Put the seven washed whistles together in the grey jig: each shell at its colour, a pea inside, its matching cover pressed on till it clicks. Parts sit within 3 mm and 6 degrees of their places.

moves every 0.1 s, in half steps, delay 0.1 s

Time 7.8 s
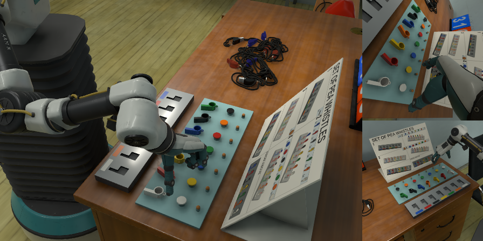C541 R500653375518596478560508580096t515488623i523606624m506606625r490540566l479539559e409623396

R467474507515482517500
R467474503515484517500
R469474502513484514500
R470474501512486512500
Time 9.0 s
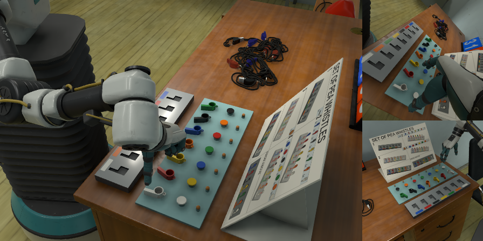C541 R486642376500600500536500593096t515488623i523606624m506606625r490540566l479539559e414612392

hold
hold
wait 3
R497494502
R496492505
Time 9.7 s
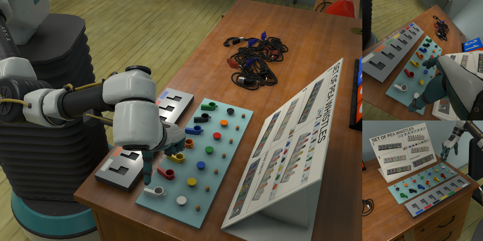C541 R486642376499600500536500593096t515488623i523606624m506606625r490540566l479539559e415612392

hold
hold
hold
R497502502t500510501i500486501m500489500
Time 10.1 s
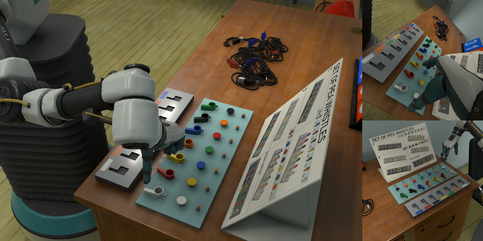C541 R486642376500600500536500593096t515488623i523606624m506606625r490540566l479539559e415612392

R497506502t500512501i500485501m500488500
R497512502499498498500t500513501i501487500m500488500
R497516502t500512500i501489500m500488500
R497522502500496500500t500513500i500488500m500488500
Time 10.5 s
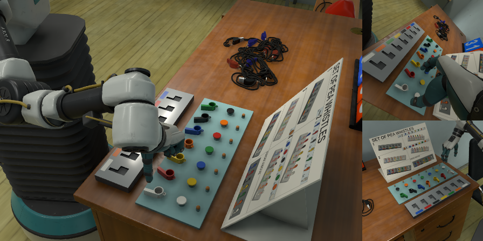C541 R485644376500600500535500594075t515501624i524590625m506593625r490540566l479539559e414613392

R497524502t500512500i500488500m500488500
R497524502500496500500t500511500i500488500m500488500
R495524503t500510500i500495500m500488500
R495526503t500509500i500495500m500495500
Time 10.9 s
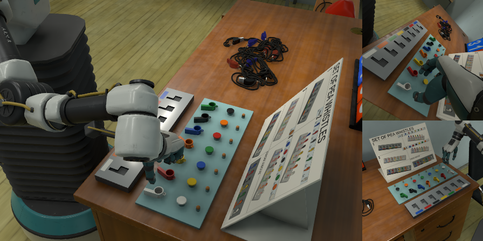C541 R485650376500600500533500595045t515516624i524574626m506577625r490540566l479539559e414614393

R494526501500498500500t500502500m500495500
R496526500500496500500t500503500m500498500
R497524502t500507498i499495499m500494498r500500499l500500499
R498524504t500502500i500499500m500499500r500500499l500499500
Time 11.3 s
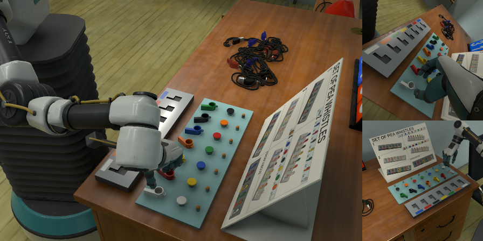C541 R485656376500600500531500595034t515522624i524571625m506571625r490540566l479539559e415616394

R497524502500498500500i500501500r500501500
R497522502499496498500r500500501l500500501
R497520502i500501500
R497516502498498501500
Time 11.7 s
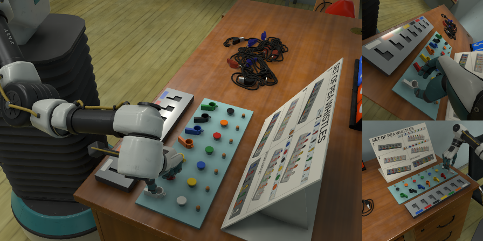C541 R484661376500600500529500596032t515523624i524571625m506570625r490540566l478539560e415617395

R497512502500498500500
R499506503l501500500
R498502504500498500500
R498500504
